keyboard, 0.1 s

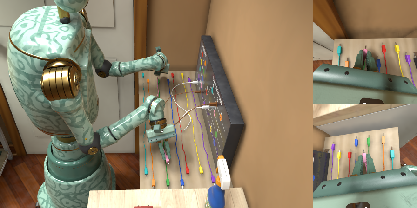R 80 954 774, 27 78 -57, -96 14 -26, 11. L 56 966 1387, 6 74 67, 98 8 -18, 11. Base. Camera 1026, 3 66 75, 100 -4 0

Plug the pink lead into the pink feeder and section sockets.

R> d9 r8 w8 i3 q5 l3 x11 L> d10 r4 s9 k1 e5 j1 x11
